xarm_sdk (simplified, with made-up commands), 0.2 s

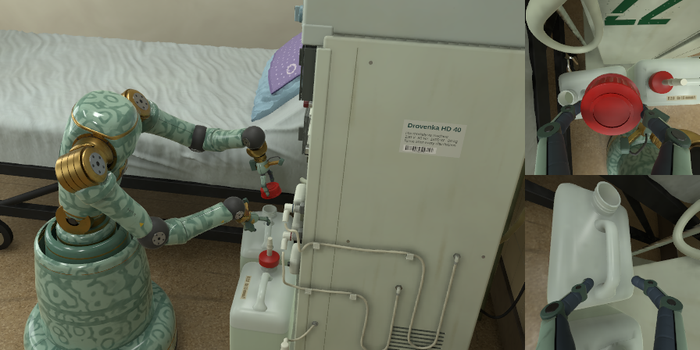R 491 170 314, 39 56 -73, 85 9 52, 38, tips 0 -24 97, 0 24 97. L 513 190 447, 31 -3 -95, -9 -100 0, 50, tips 0 30 96, 0 -31 97. Camera 701 -1324 1441, -12 84 -53, 99 15 3
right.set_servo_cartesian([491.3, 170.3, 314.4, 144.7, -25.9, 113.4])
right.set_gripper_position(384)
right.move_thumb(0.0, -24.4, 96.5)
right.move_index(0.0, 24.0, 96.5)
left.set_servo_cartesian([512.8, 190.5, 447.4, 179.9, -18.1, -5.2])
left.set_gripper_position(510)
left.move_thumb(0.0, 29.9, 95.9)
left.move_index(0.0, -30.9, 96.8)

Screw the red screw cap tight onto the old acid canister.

right.set_servo_cartesian([491.6, 170.3, 313.6, 144.6, -25.9, 113.4])
right.set_gripper_position(387)
right.move_thumb(0.0, -25.0, 96.4)
right.move_index(0.0, 24.3, 96.6)
left.set_servo_cartesian([513.0, 190.4, 446.5, 179.9, -18.2, -5.2])
left.set_gripper_position(358)
left.move_thumb(0.0, -11.9, 74.0)
left.move_index(0.0, 22.1, 54.8)
